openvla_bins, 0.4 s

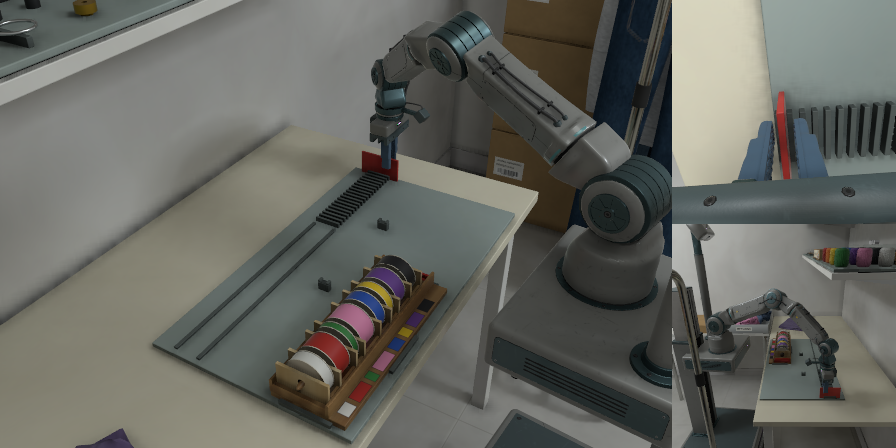R 128 -152 1682, 3 82 57, -52 50 -69, 17. Base. Camera 897, -2 -82 -57

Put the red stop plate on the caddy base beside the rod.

128 128 128 128 128 128 10 128 128 128
